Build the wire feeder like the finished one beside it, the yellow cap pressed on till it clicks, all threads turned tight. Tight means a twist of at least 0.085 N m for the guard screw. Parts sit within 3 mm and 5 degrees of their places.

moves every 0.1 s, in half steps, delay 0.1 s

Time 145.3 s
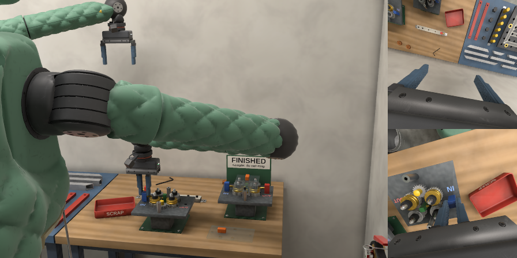C515 R450658610500600500402500520017e551587537 L421551690500600500402500519110e310520631

hold
hold
hold
R498498499502500501512
hold
hold
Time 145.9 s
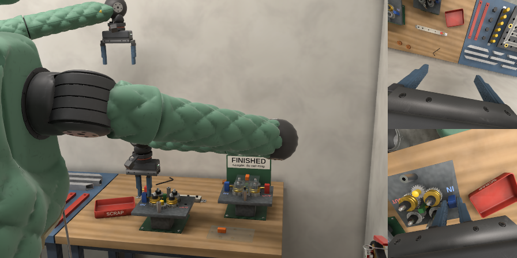C515 R450659610500600500402500520029e551588537 L421551690500600500402500519110e310520631

hold
R497486501
R496468505
R494464530
R489478569e469494554
R486498598e454504570
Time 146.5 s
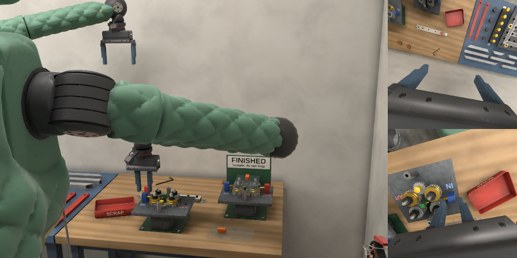C515 R449654615499600501402499520029e549586542 L420551690500600500402500519110e310520631

R486512609e447510573
R488520610
R489524608501500498500
R487526602
R487526596
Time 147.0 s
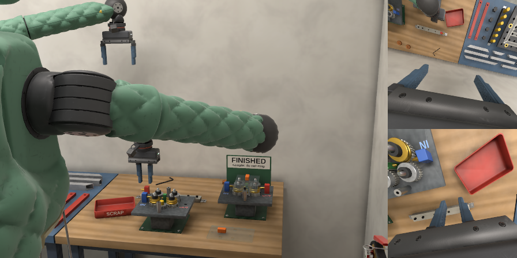C515 R447659643500600499402500520029e536589558 L421551691500600500402500519110e310520631

R490524578e447514552
R493520560e455510542
R496512537
R496504516
hold
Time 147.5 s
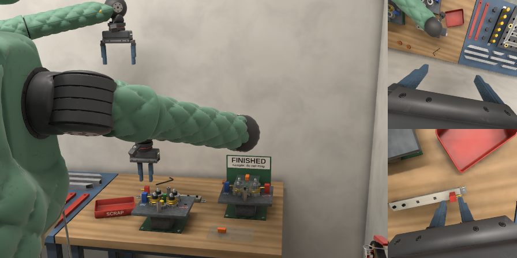C515 R445665660500600500402500520029e528590566 L420551690500600500402500519110e310519631

hold
R499516497
R500536500
R500540500
R499526497
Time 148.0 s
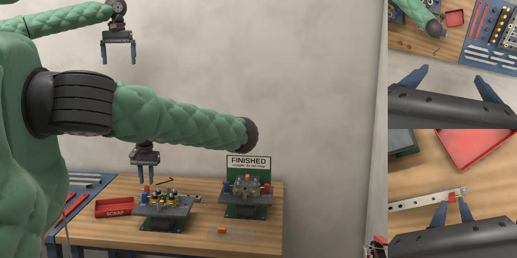C515 R445670660500600500402500520029e527593566 L420551690500600500402500519110e310520631

R497512497
hold
hold
hold
R498498499500500500471
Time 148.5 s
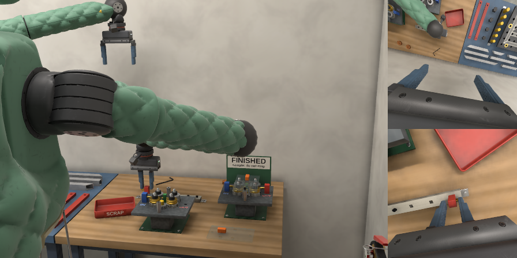C515 R445672660500600500402500520029e527594565 L421551690500600500402500519110e310519631

R498498499
hold
hold
R499492497
R499474497
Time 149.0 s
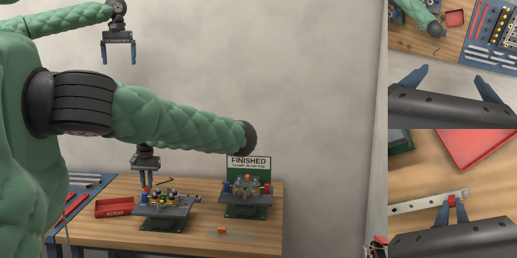C515 R445673660500600500402500520017e527594565 L421551690500600500402500519110e310520631

R500452494e501482509
R516436472e523472490
R534426447
R550428430
R554434420
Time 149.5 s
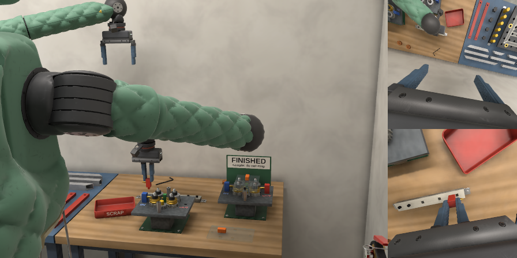C515 R450659653500600501402500520017e537586558 L421551690500600500402500519110e310519631

R555442417
R555446417
R558450416e554470431
R561454413e554466425
R561462413
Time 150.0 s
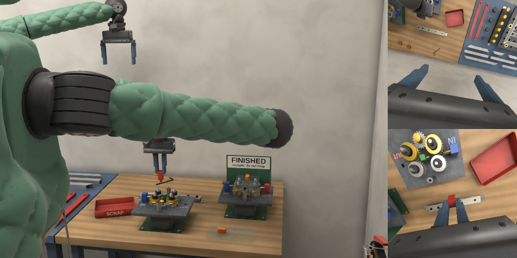C515 R465645632500600501402500520017e554578538 L421551690500600500402500519110e310520631

R563470409
R563484407
R562502411
R552532424
R538556444
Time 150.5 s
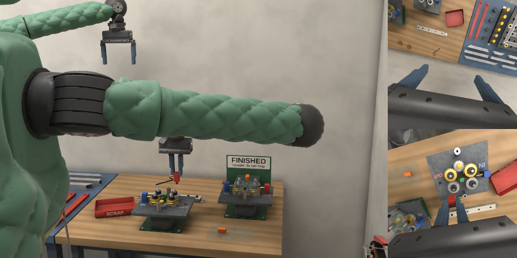C515 R482642609500600500402500520017e565572512 L421551690500600500402500519110e310520631

R519560469
R505546487e497512501
R498526495
R496506498
hold
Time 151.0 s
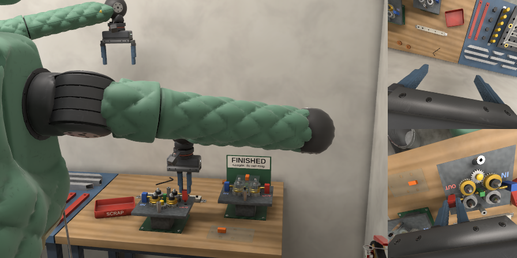C515 R486654603500600500402500520017e566574508 L421551691500600500402500519110e310520631

hold
R499496497
R498502499
R498506499
R498508499
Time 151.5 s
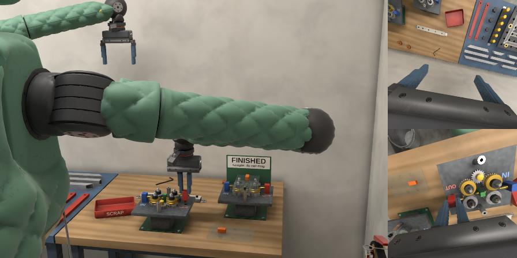C515 R486655603500600500402500520017e566574508 L421551690500600500402500519110e310520631

R498508499
R496508498
R496508498
R499510497
R499508497
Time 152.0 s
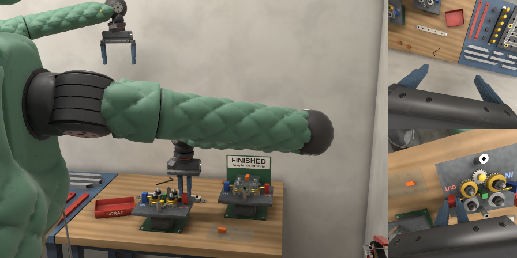C515 R486658603500600500402500520017e565576509 L421551690500600500402500519110e310520631

hold
hold
R496498498500500500511
hold
hold
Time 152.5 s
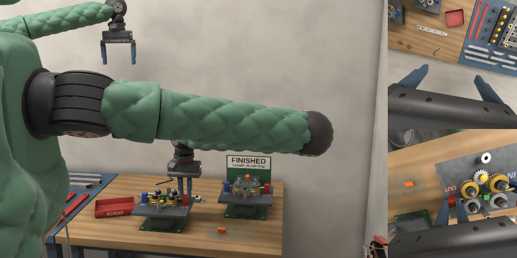C515 R486659603500600500402500520028e565576509 L421551690500600500402500519110e310520631

hold
R499494497
R500480496500498500500
R502464496500496500500
R507462492500484500500
R516472487500472500500
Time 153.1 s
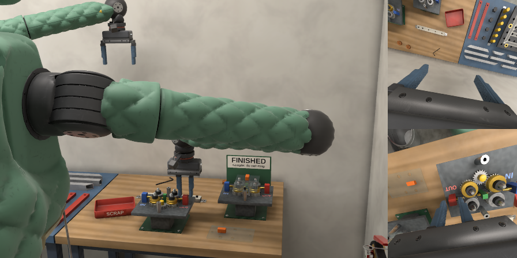C515 R486655603500600500402500518028e566574507 L421551690500600500402500519110e310520631

R523484481500466500500
R525494480500464500500
R523500481500462500500
R523504481500462500500
R523506481501462498500e503492488
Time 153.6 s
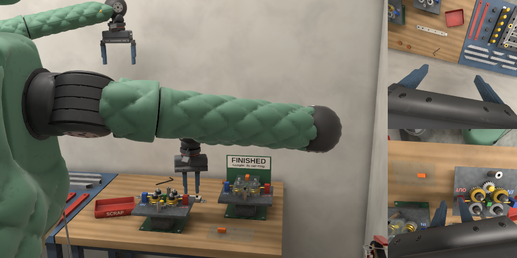C515 R493653598500600500401500486028e568570500 L421551690500600500402500519110e310520631

R525506482501462498500e503492488
R525506482500462500500e503492486
R523510481500462500500e503496486
R523510481500464500500
R525512480500464500500
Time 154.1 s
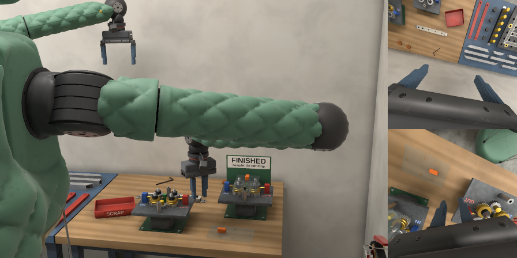C515 R499655594500600500411500453028e570567493 L420551690500600500402500519110e310520631

R523514481500464500500
R523514481501462498500
R523514481501462498500
R525516482500462500500
R525518482500464500500
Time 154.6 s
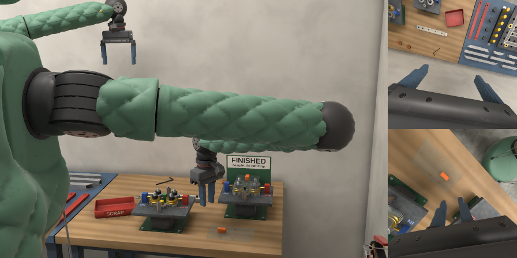C515 R506660589500600500432500427028e571566487 L421551690500600500402500519110e310520631

R523518481500464500500
R523520481500462500500
R523524481500464500500
R523528481501466498500
R519528484501468498500
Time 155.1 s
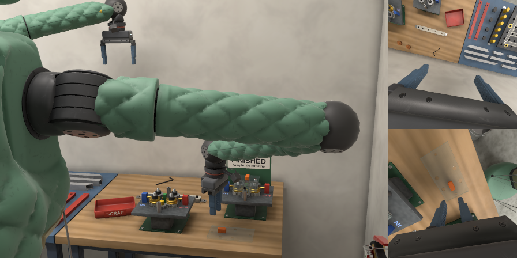C515 R513666585500600500459500409028e571565482 L421551690500600500402500519110e310520631

R516524487500472500500
R511520489500480500500
R505512493500488500500
hold
hold
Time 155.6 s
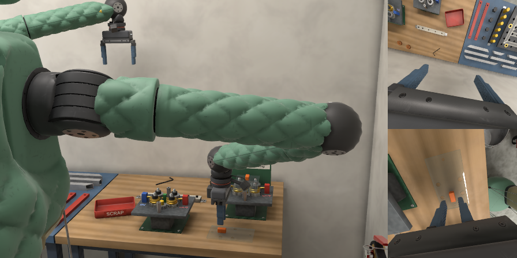C515 R516672582500600500477500403028e571565480 L421551690500600500402500519110e310520631

hold
R498518499501502498500
R496538498
R497544497500502500500e496520526
R499530497e497512524
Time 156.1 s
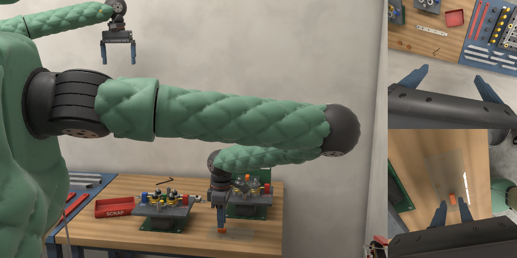C515 R516678582500600500477500403028e571568483 L420551690500600500402500519110e310520631

R498514499
hold
hold
hold
R499496497500500500472
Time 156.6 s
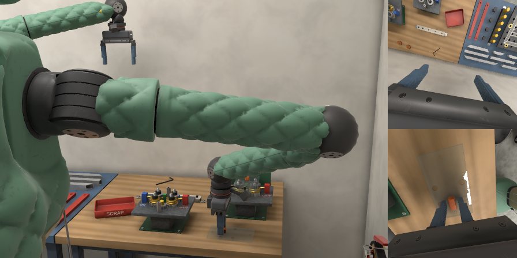C515 R516681582500600500476500403028e570568484 L421551690500600500402500519110e310520631

hold
hold
hold
R496494498
R496476500500502500500
R490454503500506500500
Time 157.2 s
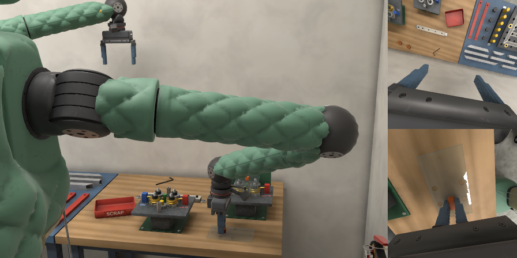C515 R516680582500600500476500403013e571567483 L421551690500600500402500519110e310520631

R478432511500518500500
R467422517500528500500
R461424521500534500500
R459436522500536500500
R458442524500538500500
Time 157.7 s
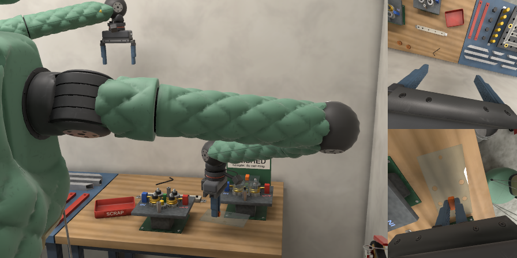C515 R509664586500600500456500410013e571565485 L420551690500600500402500519110e310520631

R456450523500538500500
R456454523500538500500
R457456521500538500500e493504549
R459460522500536500500
R459464522500536500500
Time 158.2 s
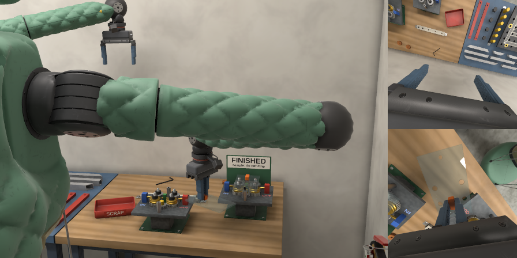C515 R499652593500600500429500430013e570566494 L421551690500600500402500519110e310520631

R456470523500538500500
R456472523500538500500
R456474523500536500500
R457478521500536500500
R457484521500536500500
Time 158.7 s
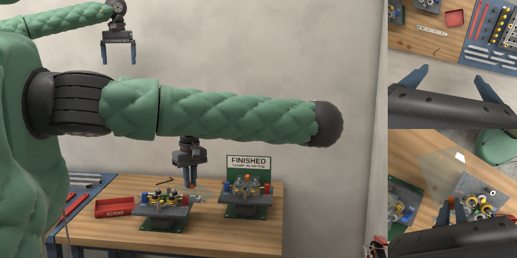C515 R488645600500600500410500457013e567569504 L421551690500600500402500519110e310520631

R459486522500538500500
R459490522500538500500
R459496522500536500500
R457502521500536500500
R457506521500536500500e477518556
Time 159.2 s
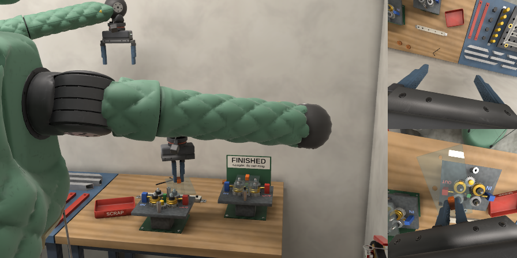C515 R478644606500600500401500490013e564574516 L420551690500600500402500519110e310520631

R459512520500534500500
R464516520500530500500
R471516514500526500500
R479512509501518498500
R488506504501510498500
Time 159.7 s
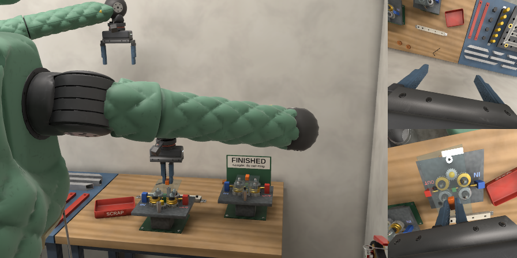C515 R470648611500600500402500517013e560578525 L421551690500600500402500519110e310520631

hold
hold
hold
R498504499
R498510499
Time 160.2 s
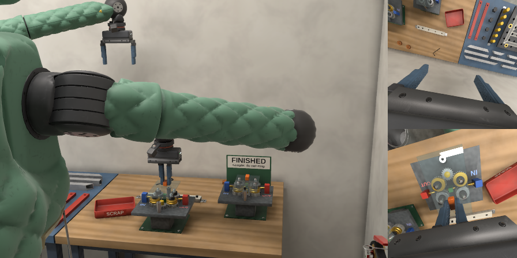C515 R469649612500600500402500520013e559578525 L421551690500600500402500519110e310520631

R496514498
R497514497
R499512497
R499508497
hold
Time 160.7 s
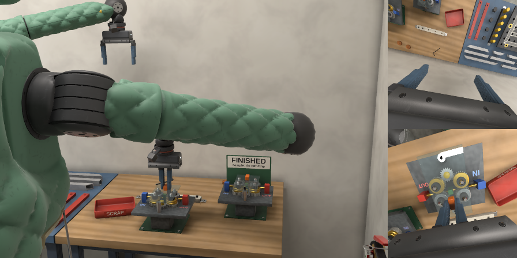C515 R469654612500600500402500520013e559580525 L421551690500600500402500519110e310520631

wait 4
R498500499
hold
R498500499500500500500
hold
hold
R499496497
hold
hold
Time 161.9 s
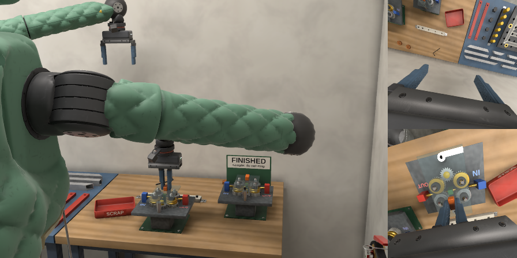C515 R469654612500600500402500520013e559580525 L421551690500600500402500519110e310520631

hold
R496498498500500500510
hold
hold
R499496497
R498488499
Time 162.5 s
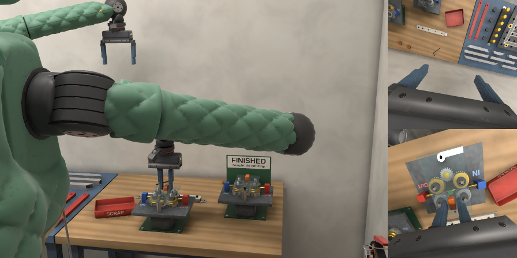C515 R469654612500600500402500520023e559580525 L421551690500600500402500519110e310520631

R498472499
R501462509500494500500
R512468533500482500500
R522486557500472500500
R529512568500466500500
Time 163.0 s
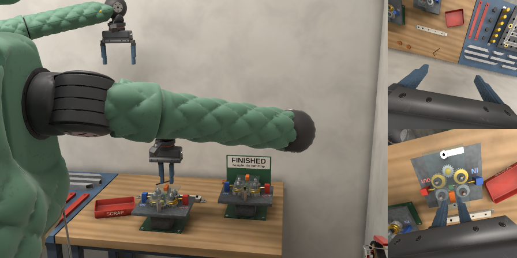C515 R471648617500600500401500512023e558578527 L420551690500600500402500519110e310520631

R529532572501464498500e478508543
R530546575501464498500
R531548573501464498500
R530552570502464501500
R530554570502464501500
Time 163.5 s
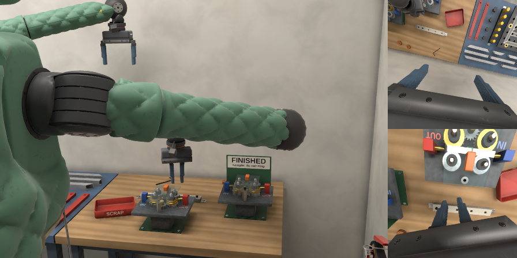C515 R479658636500600499402500480023e553581536 L421551690500600500402500519110e310520631

R528554565501466498500
R522546557501472498500
R517536544503478499500e472516538
R510524528503484499500
R504508510
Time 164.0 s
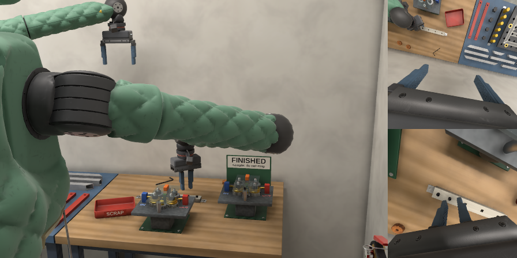C515 R486671651500600500411500455023e548585544 L421551690500600500402500519110e310520631

hold
R497496497500500500500
R496496498
hold
hold
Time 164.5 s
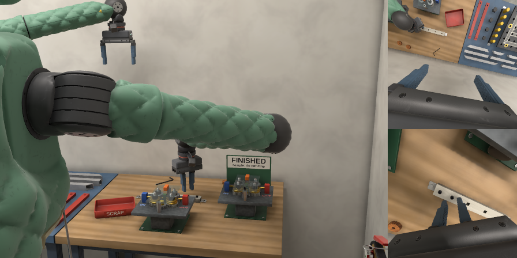C515 R487672652500600500411500454023e548585544 L420551690500600500402500519110e310520631

R499514497
R500528496
R500530496
R498520499
R498510499
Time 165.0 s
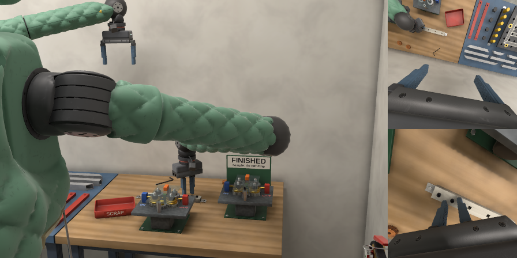C515 R487677651500600500411500454023e547588544 L421551690500600500402500519110e310520631

hold
hold
hold
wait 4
R496494498500500500477
hold
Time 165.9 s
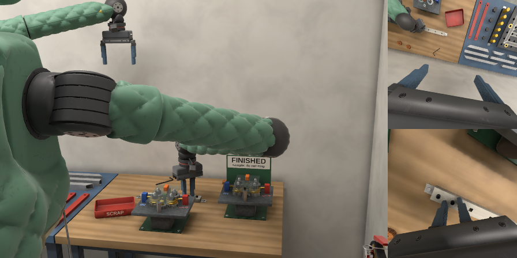C515 R487678651500600500411500454023e547588544 L421551690500600500402500519110e310520631

hold
hold
hold
hold
R499486497
R499464497
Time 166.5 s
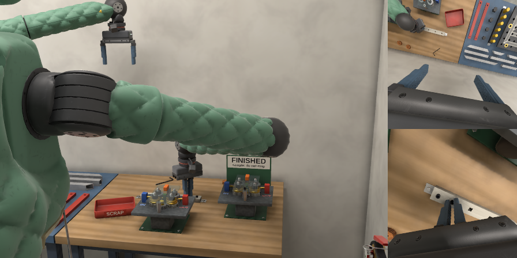C515 R487678651500600500411500454009e547588544 L421551690500600500402500519110e310520631

R494440489500494500500
R482422469500482500500e512468498
R475418451500470500500
R470424440500464500500
R467438437498464499500
